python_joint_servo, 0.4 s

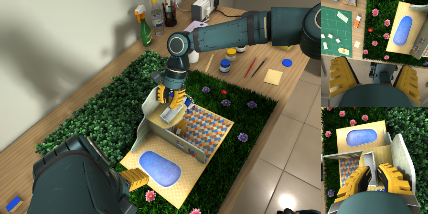R joints 16 80 42 43 -35 66 -81, 735 -87 924, 0 50 -87, 100 1 0, 17. L joints 1 38 -4 91 -23 51 10, 598 238 1029, 0 0 -100, 0 -100 0, 87. Torso joints 167. Camera 428 222 1448, 47 -41 -78, -78 -61 -15
right.servo_j([0.282, 1.393, 0.734, 0.756, -0.608, 1.157, -1.411])
right.gripper.move(0.017)
left.servo_j([0.016, 0.671, -0.067, 1.588, -0.397, 0.898, 0.183])
left.gripper.move(0.087)
torso.move(0.167)

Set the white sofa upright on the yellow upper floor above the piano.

right.servo_j([0.413, 1.149, 0.787, 1.189, -0.627, 1.048, -1.251])
right.gripper.move(0.057)
